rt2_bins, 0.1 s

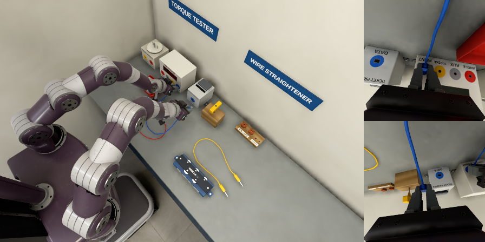R 617 -32 128, 71 -1 -71, 1 100 0, 15. L 694 158 54, 72 -1 -69, 0 100 0, 15. Base. Camera 222 -389 996, 33 33 -88, 74 -67 3

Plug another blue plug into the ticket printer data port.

0 128 128 128 128 128 128 255 129 128 129 128 128 128 255 128 128 128
